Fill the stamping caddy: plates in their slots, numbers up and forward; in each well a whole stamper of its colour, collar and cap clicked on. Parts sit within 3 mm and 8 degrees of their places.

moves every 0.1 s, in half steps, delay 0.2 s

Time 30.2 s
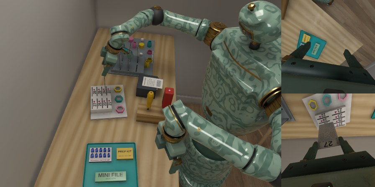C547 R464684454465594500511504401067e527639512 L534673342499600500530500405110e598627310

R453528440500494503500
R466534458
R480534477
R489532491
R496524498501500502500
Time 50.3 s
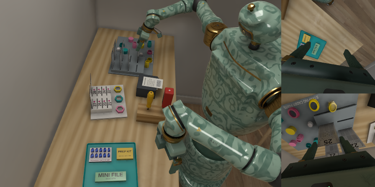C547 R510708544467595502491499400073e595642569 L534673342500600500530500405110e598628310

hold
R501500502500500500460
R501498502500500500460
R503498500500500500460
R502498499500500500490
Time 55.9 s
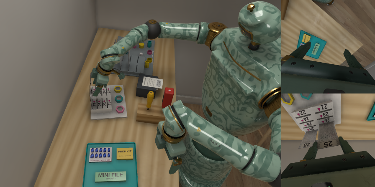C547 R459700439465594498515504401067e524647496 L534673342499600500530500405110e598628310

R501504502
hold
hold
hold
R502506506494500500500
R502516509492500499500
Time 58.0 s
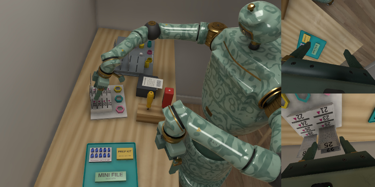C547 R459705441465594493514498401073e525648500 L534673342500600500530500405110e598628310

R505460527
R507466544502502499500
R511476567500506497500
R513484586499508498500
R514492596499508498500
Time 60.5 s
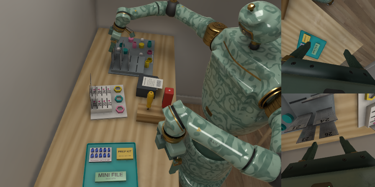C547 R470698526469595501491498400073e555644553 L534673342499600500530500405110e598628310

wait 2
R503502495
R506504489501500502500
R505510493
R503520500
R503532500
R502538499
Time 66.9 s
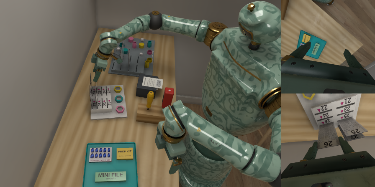C547 R455701464467594488514493401067e529646518 L534673342500600500530500405110e598628310

R503520492508500503500
R503522495506500500500
R503518497
R502514499
hold
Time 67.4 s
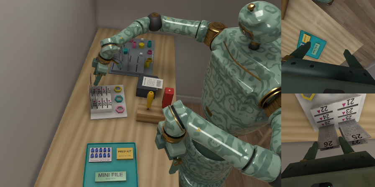C547 R455706462465594494514499401067e528647515 L534673342500600500530500405110e598628310

R500502500500500500510
R500498500500500500506
hold
hold
hold
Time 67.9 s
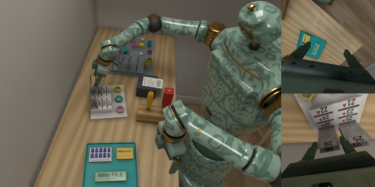C547 R455707462466594494514499401073e528648514 L534673342499600500530500405110e598628310

hold
hold
R503488500
R501474502
R501458502
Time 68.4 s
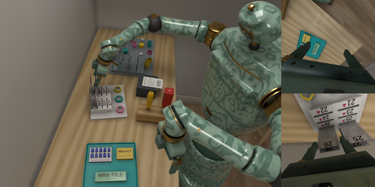C547 R455705462465594494514499401073e528647515 L534673342500600500530500405110e598628310

R501448502
R500454500
R502468499
R502484499
hold
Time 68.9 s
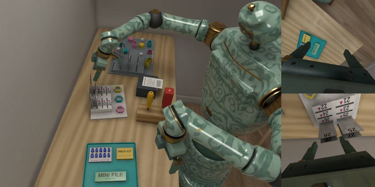C547 R455695462466594494515499401073e528642515 L534673342499600500530500405110e598628310

hold
B500499500
B497493500
B492483500
B488474501
B487470501
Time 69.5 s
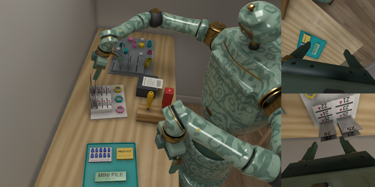C547 R455695464466594494515499401073e528641519 L534673343500600501530501405110e598628314

B488474500
B492483500
hold
hold
hold
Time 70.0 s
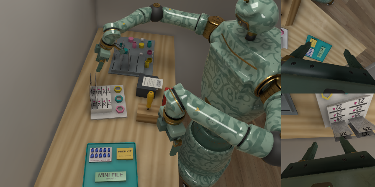C547 R457695478466594493515498401073e530641531 L536673358499600500530500405110e600628326

hold
hold
hold
hold
R507500523
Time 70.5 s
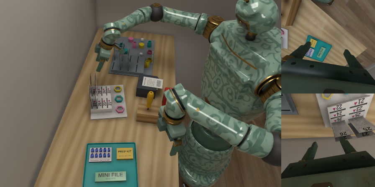C547 R457695478466594494515499401073e530641531 L536673357499600500530500405110e600628326

R513500552500502500500
R519498581499506498500
R524500598500508497500
R525500605500510497500
R526500607500514497500
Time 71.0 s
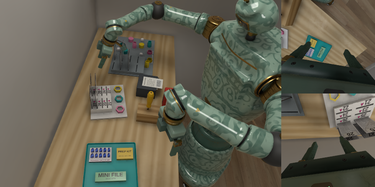C547 R460695491466594494512498401073e535641544 L536673357499600500530500405110e600628326

R526502607500514497500
R526502607500514497500
R526502607500514497500
R525504605500514497500
R524508595500512497500
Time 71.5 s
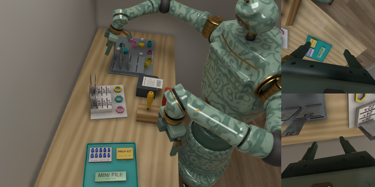C547 R467695524467594499498498400073e548642561 L536673357500600500530500405110e600628326

R521510582500508497500
R514508562
R511506543500502500500
R508506528500502500500
R504504517
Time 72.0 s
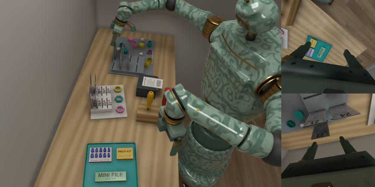C547 R472698543468595501492498400073e558643569 L536673357499600500530500405110e600628326

R503502510
hold
hold
hold
hold
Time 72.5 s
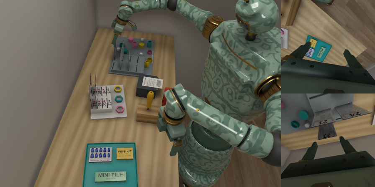C547 R472699547469595501491498400073e559644570 L536673357499600500530500405110e600628326

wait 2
R500510500
R501522502501500502500
R501532502
R501534502
R503530500
R503520500
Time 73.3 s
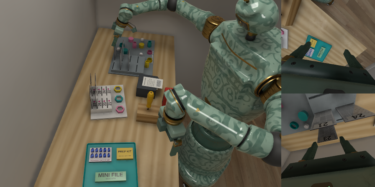C547 R472704547468595502491499400073e558645570 L536673357499600500530500405110e600628326

R500508500
hold
hold
R501500502498500501460
R501500502498500501460
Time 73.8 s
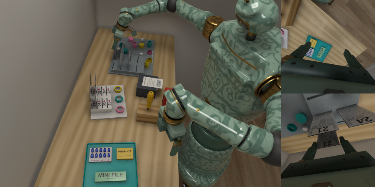C547 R472708547468595502491499400073e558646570 L536673357499600500530500405110e600628326

R503500500500500500460
R502500499502500499490
R502500499502500499490
R503500500500500500490
R501500502
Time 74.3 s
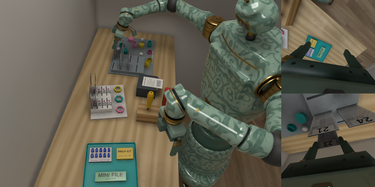C547 R472708547468595501491498400067e558646570 L536673357499600500530500405110e600628326

hold
hold
hold
hold
R500478500
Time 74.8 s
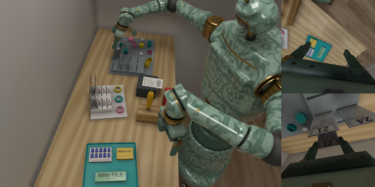C547 R472708547467595501491498400067e559646570 L536673357499600500530500405110e600628326

R502458499
R499448490
R499448477
R496448456501498502500
R495450436501496502500
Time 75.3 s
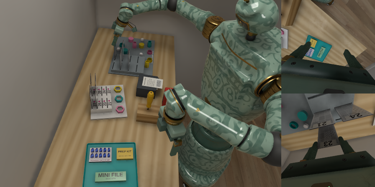C547 R472697543467595501491498400067e558644570 L536673357499600500530500405110e600628326

R495456420502496499500e465478472
R494462407502494499500
R492470402501494502500
R493478400501494502500
R493484400501492502500
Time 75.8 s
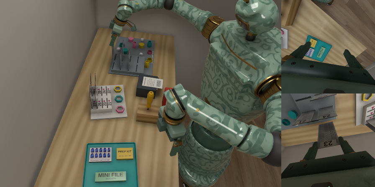C547 R470687519467594501496500400067e549639562 L536673357500600500530500405110e600628326

R492488399501492502500
R494492397501492502500
R494494397501492502500
R492494399501492502500
R494496397501490502500
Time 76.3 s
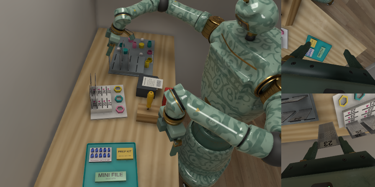C547 R469684493467594501503502400067e537636546 L536673357500600500530500405110e600628326

R494498397500492503500
R493498400501492504500
R493500400503492503500
R494504397501494502500
R493510400501494502500
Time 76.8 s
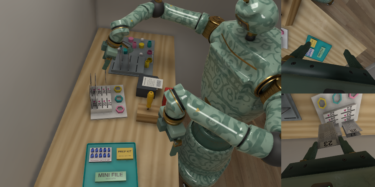C547 R467684465465594500510504401067e528635524 L536673357499600500530500405110e600628326

R493516406500494503500
R496524425500496503500
R497530447
R498532470
R498528486
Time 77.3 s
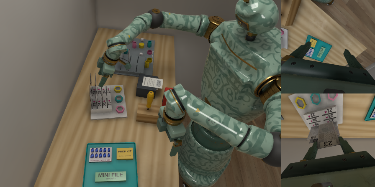C547 R465691441465594499514504401067e526638502 L536673357499600500530500405110e600628326

R500522494500498500500
R502516499
R501508502
hold
hold
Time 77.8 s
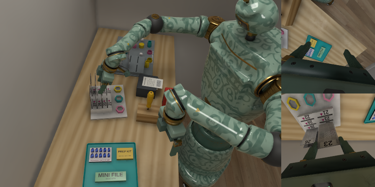C547 R465696440465594499515504401067e526641500 L536673357499600500530500405110e600628326

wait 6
R501498502
hold
R501498502
hold
hold
R504506502497500500500
R507514502497502500500
R504514502
R499508498
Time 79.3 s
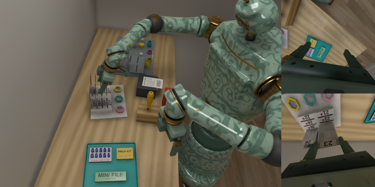C547 R465698441465594498514503401067e526642502 L536673357499600500530500405110e600628326

R499504496
R502502496
R503504497498500501500
R503508500497500500500
hold
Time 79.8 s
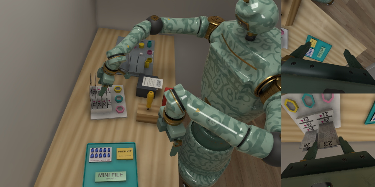C547 R465700440465594498514503401067e526643501 L536673357499600500530500405110e600628326

hold
hold
R502506506496500501500
R501516510492500499500
R501522510492500499500
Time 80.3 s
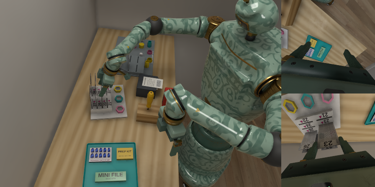C547 R465701440465594497514502401067e526644502 L536673357499600500530500405110e600628326

R502522506494500500500
R501520502
R501514502500500497500
hold
R503502500500500500510
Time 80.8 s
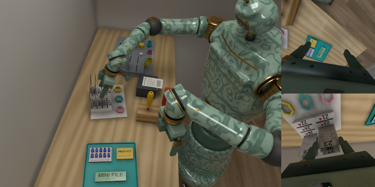C547 R465707442466594492514497401067e526648505 L536673357500600500530500405110e600628326

R503500500500500500506
hold
hold
hold
hold
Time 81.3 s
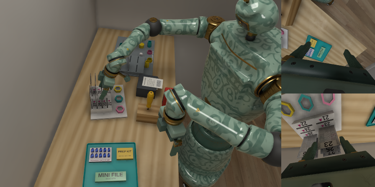C547 R465708442466594492514497401073e526648505 L536673357499600500530500405110e600628326

R500474500
R501452502
R504446507
R505450515
R509458535500502500500
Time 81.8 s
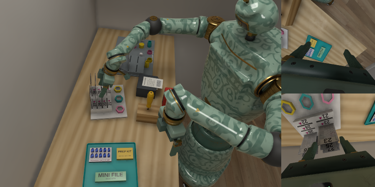C547 R466700442466594492514497401073e526644506 L536673357499600500530500405110e600628326

R511468556500504500500e504488557
R517478581500506497500
R524488598500508497500
R526496607500508497500
R524500608500510497500
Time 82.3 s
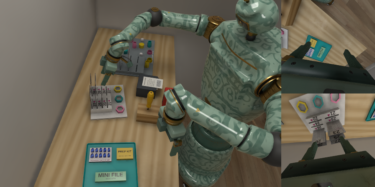C547 R469692460466594494510497401073e528640524 L536673357499600500530500405110e600628326

R524504608502512496500
R526508610502512496500
R526510610500512497500
R523510610500512497500
R524510608502510496500
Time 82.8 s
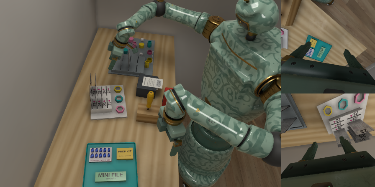C547 R475693489467594497499497400073e538640549 L536673357500600500530500405110e600628326

R525510605503508497500
R522512597502508499500
R519512584500506497500
R514510562502504499500
R510508542
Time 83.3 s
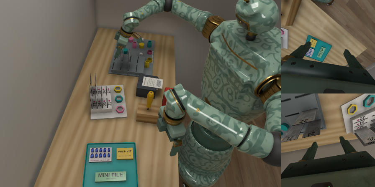C547 R481696515468595500492498400073e553642565 L536673357499600500530500405110e600628326

R508508528
R506504519
R503502510
hold
hold
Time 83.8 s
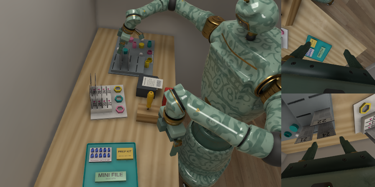C547 R483698524468595501491498400073e557643569 L536673357499600500530500405110e600628326

R500498500
hold
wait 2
R503510500
R506524500
R504536502
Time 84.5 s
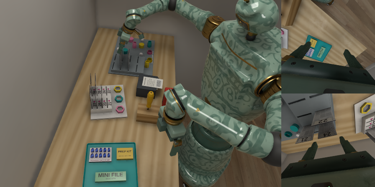C547 R483699524468595501491498400073e557643569 L536673357499600500530500405110e600628326

R503542500
R502532499
R500520500
R500510500
R503502500
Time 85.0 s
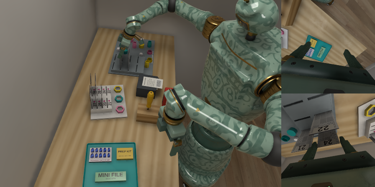C547 R483708524468595502491499400073e557645569 L536673357500600500530500405110e600628326

hold
R500498500498500501460
R500498500500500500460
R500498500500500500460
R500500500500500500490
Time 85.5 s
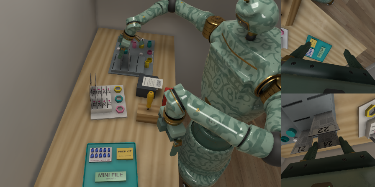C547 R483708524468595501491498400067e557646569 L536673357499600500530500405110e600628326

R501498502500500500490
R503498500500500500490
hold
R500500500
hold
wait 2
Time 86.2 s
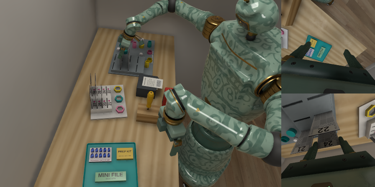C547 R483708524468595501491498400067e557646569 L536673357499600500530500405110e600628326

R500474500
R499446498
R495424491500498500500
R488416484498496501500
R482426473498496501500
R480446462500496500500
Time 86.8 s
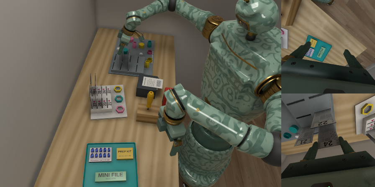C547 R482693522468595500493497400067e556642568 L536673357499600500530500405110e600628326

R476462441498492501500
R472472421497490503500
R469484405497490503500
R467494397496488501500
R465502395496486501500
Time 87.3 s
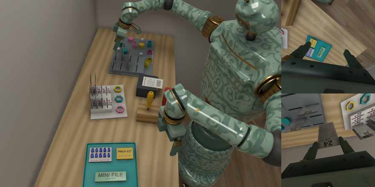C547 R475683504468594496500496400067e545638557 L536673357499600500530500405110e600628326

R467508397497488503500
R468514395497488503500
R469522400497488503500
R474530414497492503500
R481538435497494503500
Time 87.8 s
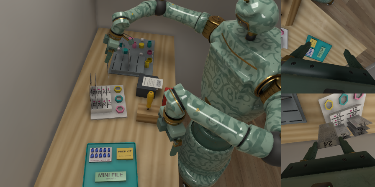C547 R467686478468594490511493401067e532639535 L536673357499600500530500405110e600628326

R487538461
R493534482
R499526496
R502518499
hold
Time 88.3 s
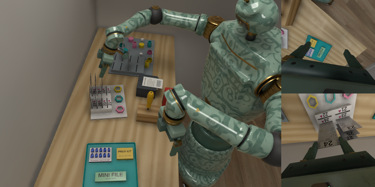C547 R462696465468594487514492401067e528644526 L536673357499600500530500405110e600628326

R501502502
hold
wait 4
R497500500
R494502500
R493504498
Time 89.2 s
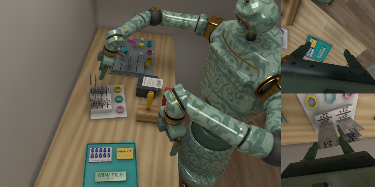C547 R462698465468594487514492401067e528645526 L536673357500600500530500405110e600628326

R494504500
R498504504
R500504506
R503506503
R503506500501502502500
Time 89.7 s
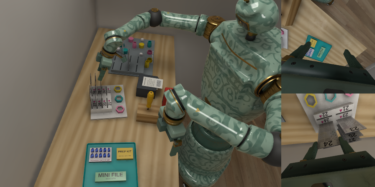C547 R461700465468594487514491401067e528646525 L536673357499600500530500405110e600628326

R503504500
hold
hold
hold
R502508496504500502500
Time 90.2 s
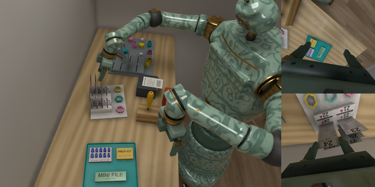C547 R461701465467594488513492401067e528647526 L536673357500600500530500405110e600628326

R503516492508500503500
R503520492508500503500
R502520493506498500500
R500518497
R502514499
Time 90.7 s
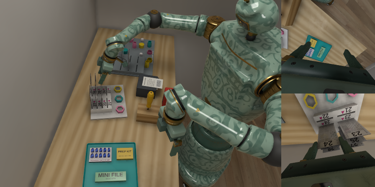C547 R461705463466594493514497401067e528648523 L536673357500600500530500405110e600628326

hold
R502500499500500500510
R500500500500500500506
hold
hold
